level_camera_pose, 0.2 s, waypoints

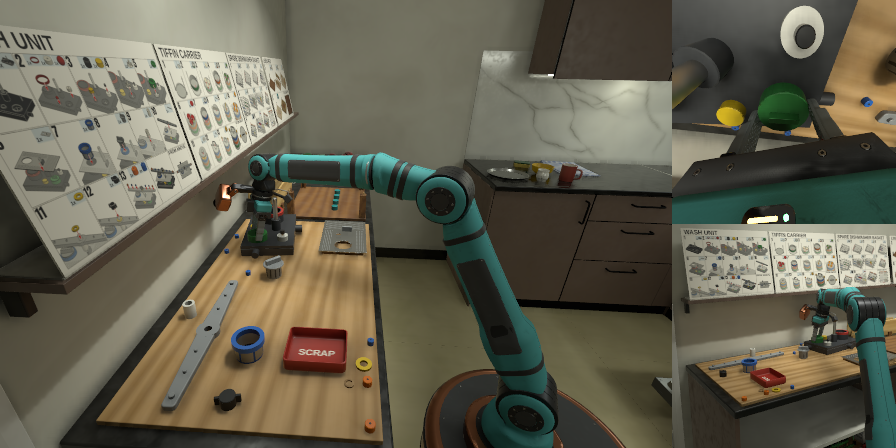R -254 504 1023, -18 98 -7, 39 0 -92, 64. Camera 579, 1 42 91, 100 -2 0
R436626506482598493539500408064

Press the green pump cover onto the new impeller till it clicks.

R436626506482598493539500408055
